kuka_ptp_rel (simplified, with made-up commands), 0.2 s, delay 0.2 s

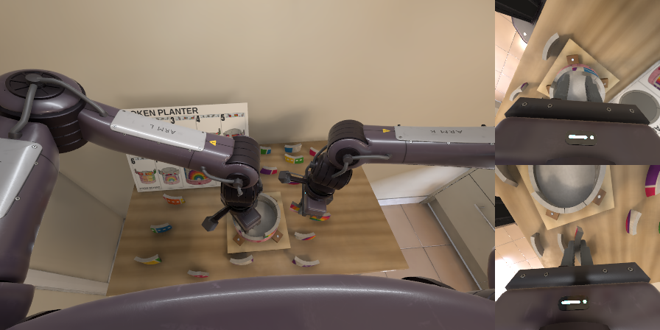R joints 89 56 -111 124 -67 -12 78, 359 -190 117, 2 7 -100, 97 -22 0, 10. L joints 92 9 -112 109 -70 -4 131, 333 -3 113, -2 3 -100, 84 54 0, 30. Torso joints 822. Base. Camera 127 -9 701, 57 -4 -82, -8 -100 0

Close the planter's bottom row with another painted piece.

R: PTP_REL {A1 0.47, A2 -13.81, A3 -0.98, A4 -0.90, A5 -0.71, A6 0.08, A7 13.97}
R: GRIP(0.0)
L: PTP_REL {A1 2.63, A2 9.11, A3 -4.40, A4 3.10, A5 0.55, A6 -0.75, A7 -12.13}
SET_torso({t1 1.8})
